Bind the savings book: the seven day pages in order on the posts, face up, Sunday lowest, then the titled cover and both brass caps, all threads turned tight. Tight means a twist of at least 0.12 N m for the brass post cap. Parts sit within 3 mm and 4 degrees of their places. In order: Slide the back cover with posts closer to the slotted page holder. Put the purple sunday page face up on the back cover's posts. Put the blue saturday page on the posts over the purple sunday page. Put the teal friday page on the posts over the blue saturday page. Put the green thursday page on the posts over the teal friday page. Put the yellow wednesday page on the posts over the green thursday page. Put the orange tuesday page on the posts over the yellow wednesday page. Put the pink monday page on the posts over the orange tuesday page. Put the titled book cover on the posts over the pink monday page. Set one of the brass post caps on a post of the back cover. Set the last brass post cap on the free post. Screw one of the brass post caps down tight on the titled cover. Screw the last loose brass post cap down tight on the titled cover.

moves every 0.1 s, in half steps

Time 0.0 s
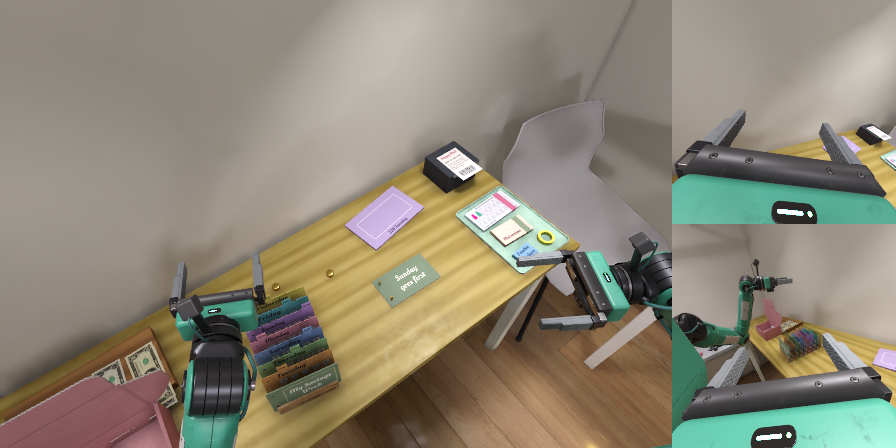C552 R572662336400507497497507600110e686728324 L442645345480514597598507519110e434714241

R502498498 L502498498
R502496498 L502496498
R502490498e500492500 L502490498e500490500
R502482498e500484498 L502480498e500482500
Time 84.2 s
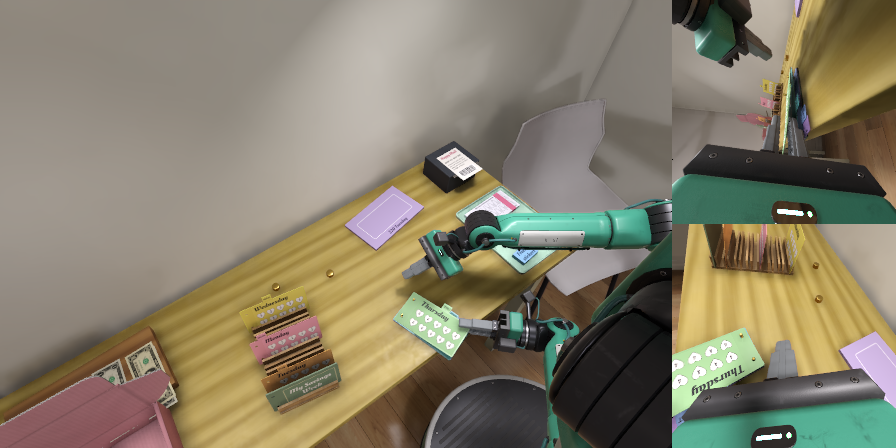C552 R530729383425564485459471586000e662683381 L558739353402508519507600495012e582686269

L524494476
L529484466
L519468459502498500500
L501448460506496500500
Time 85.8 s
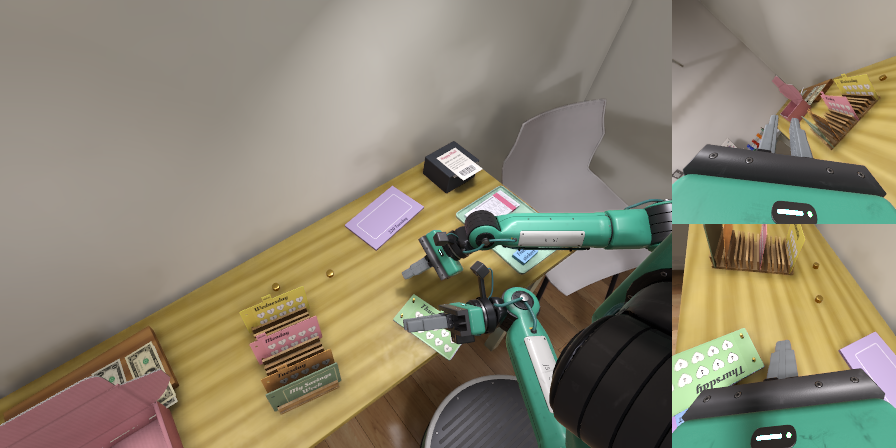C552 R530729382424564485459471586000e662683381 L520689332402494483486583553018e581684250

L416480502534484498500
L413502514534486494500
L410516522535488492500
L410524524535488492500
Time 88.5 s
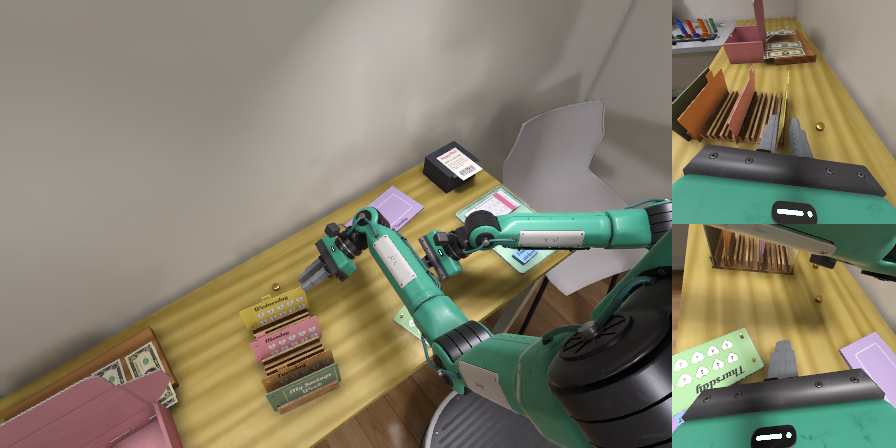C552 R530729382425564485459471586000e663683381 L466721372423545455459520589018e547679314

L477522480
L477516482
L483508489
L492502493
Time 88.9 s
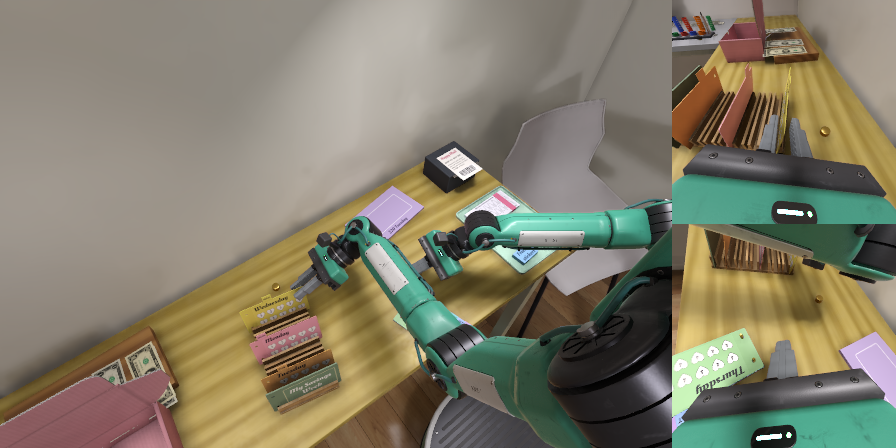C552 R529729382425564485459471586000e663683381 L461725369423545455459520589018e544679312

hold
hold
L502498498500500500482
hold
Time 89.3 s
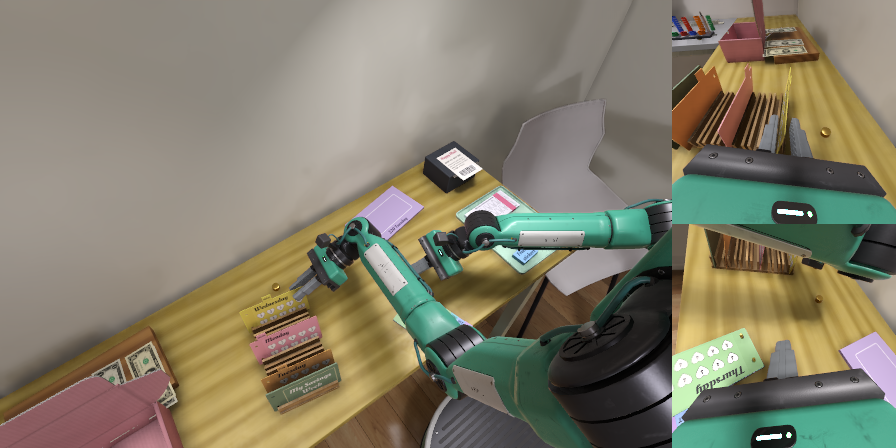C552 R530729382425564485459471586000e663683381 L461725368423545455459520589012e544679312

hold
hold
hold
hold
L500490500
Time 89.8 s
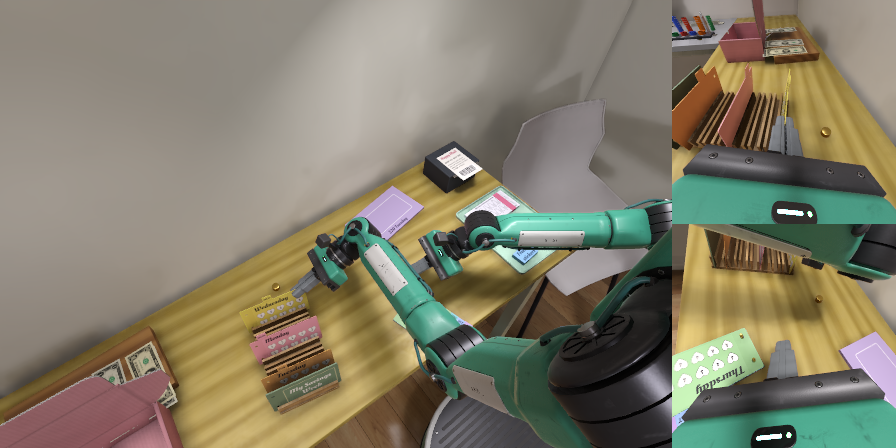C552 R530729382425564485459471586000e663683381 L461725368423545455459520589001e544679312

L500480502
L500460502
L500438502
L500418498
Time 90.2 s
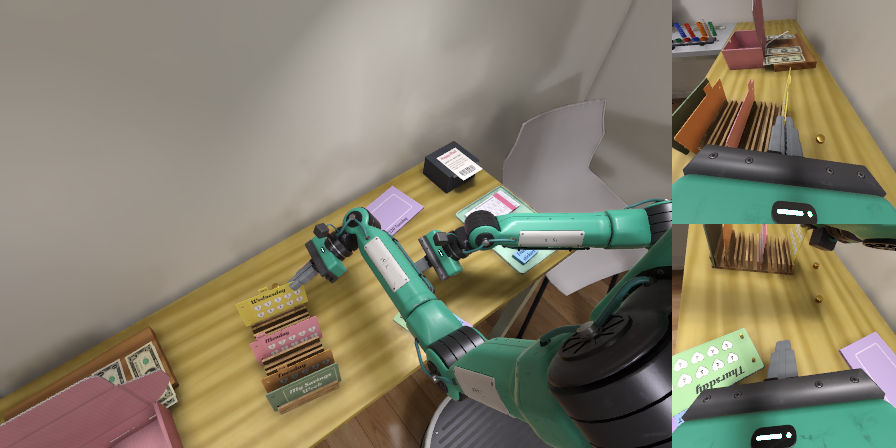C552 R529729382425564485459471586000e663683381 L460715369423545455459520589001e545680312

L503404492
L509402485496502502500
L516408475490504501500
L525420460480508499500
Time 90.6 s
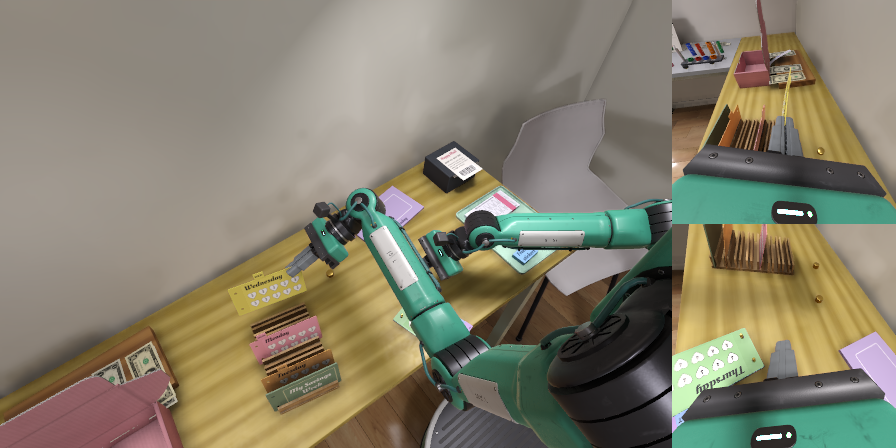C552 R530729382425564485459471586000e663683381 L462697367422544455461523589001e546681308

L534436448474510498500
L541446439468514498500e524520448
L545452437466516496500e548518451
L547456437464516497500e550516447
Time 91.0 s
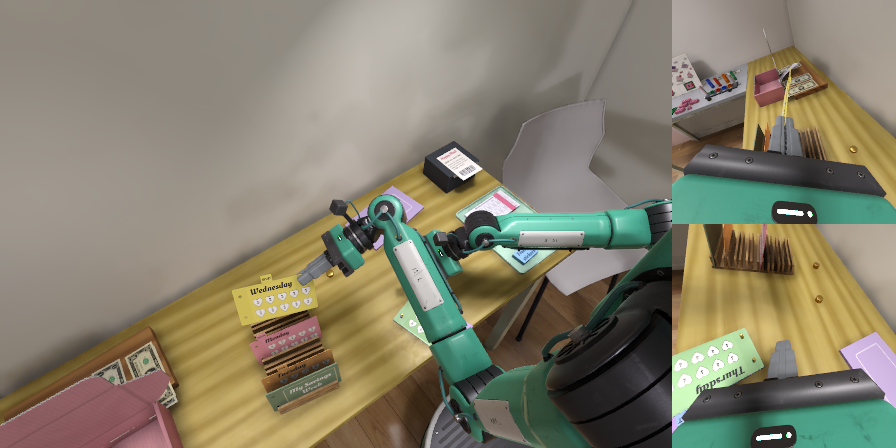C552 R529729382425564485459471586000e663683381 L472683353418535455474546585001e553686297

L550464442466516498500e535514438
L558482448468518496500
L565502459470520494500
L574520469470524494500
